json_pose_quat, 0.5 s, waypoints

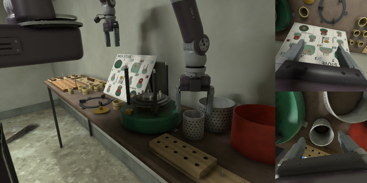R 459 -277 105, -1 0 -100, 64 -76 -1, 94. L 477 296 338, 0 0 -100, 0 100 0, 94. Base. Camera -36 -625 352, 57 77 -28, 80 -60 -6
{"right": {"position": [0.459, -0.277, 0.105], "rotation": [0.002, -0.939, -0.343, 0.003], "gripper": 0.094}, "left": {"position": [0.477, 0.296, 0.338], "rotation": [0.002, 0.000, 1.000, -0.002], "gripper": 0.094}, "base": [0.000, 0.000, 0.000]}

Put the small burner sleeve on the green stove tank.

{"right": {"position": [0.461, -0.277, 0.074], "rotation": [0.002, -0.939, -0.343, 0.002]}, "left": {"position": [0.477, 0.295, 0.338]}}
